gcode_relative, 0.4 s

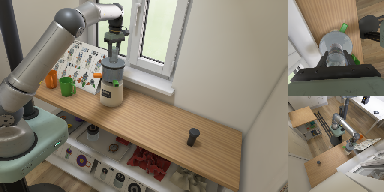R 104 591 325, 0 0 -100, -22 -98 0, 48. Camera 656 -303 749, -29 79 -54, 89 43 14

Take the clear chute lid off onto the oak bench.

G91 G1 X-0.4 Y0.4 Z9.3 A-0.1 B0.0 C1.9 S38.4
